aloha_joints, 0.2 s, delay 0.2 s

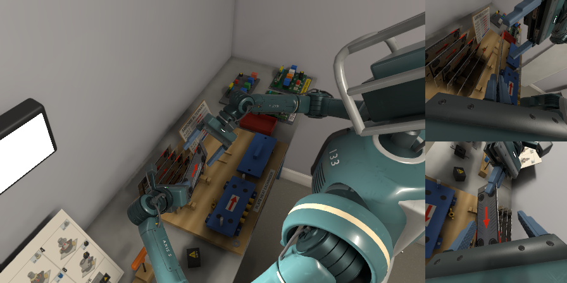R joints 54 27 -58 100 -106 58 -78, 493 44 214, 21 75 -62, 61 39 69, 91. L joints 27 42 -26 99 -81 70 -36, 470 139 176, 12 -85 -51, -88 -33 33, 3. Torso joints 505. Base. Camera 69 565 946, 41 -57 -71, -80 -60 2
[0.472, 0.735, -0.447, 1.729, -1.419, 1.225, -0.620, 0.03, 0.949, 0.468, -1.007, 1.749, -1.857, 1.005, -1.357, 0.83, 0.505, 0.000, 0.000, 0.000]

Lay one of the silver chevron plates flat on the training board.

[0.473, 0.741, -0.425, 1.681, -1.320, 1.229, -0.379, 0.00, 0.948, 0.468, -1.007, 1.750, -1.857, 1.005, -1.357, 0.83, 0.505, 0.000, 0.000, 0.000]
